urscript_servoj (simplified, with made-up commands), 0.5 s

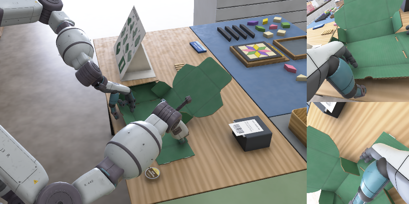R joints 48 41 -36 93 71 -61 112, 764 -158 92, 20 94 -28, 34 -34 -88, 119, tips 21 -24 146, 29 140 148, 6 140 149. L joints 93 38 -109 117 27 -72 118, 616 40 36, 3 -20 -98, -96 -29 3, 40, tips 21 -16 153, 21 -99 154, 9 -54 93. Torso joints 523. Base. Camera 302 -1141 941, 29 76 -58, 92 -38 -4
right: servoj([0.8435, 0.7200, -0.6252, 1.6193, 1.2332, -1.0699, 1.9590])
right: rq_move(0)
right: set_thumb([0.021, -0.024, 0.146])
right: set_index([0.029, 0.140, 0.148])
right: set_middle([0.006, 0.140, 0.149])
left: servoj([1.6171, 0.6637, -1.9052, 2.0406, 0.4796, -1.2644, 2.0603])
left: rq_move(169)
left: set_thumb([0.021, -0.016, 0.153])
left: set_index([0.021, -0.099, 0.154])
left: set_middle([0.009, -0.054, 0.093])
set_torso([0.523])
set_base([0.000, 0.000, 0.0000])

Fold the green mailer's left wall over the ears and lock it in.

right: servoj([0.8414, 0.7147, -0.6214, 1.5924, 1.2526, -1.0602, 1.9241])
right: set_middle([0.004, 0.164, 0.138])
left: servoj([1.6907, 0.6564, -1.8646, 1.8636, 0.9397, -1.0588, 1.7588])
left: set_thumb([0.021, -0.017, 0.153])
set_torso([0.522])
set_base([0.000, 0.000, 0.0001])
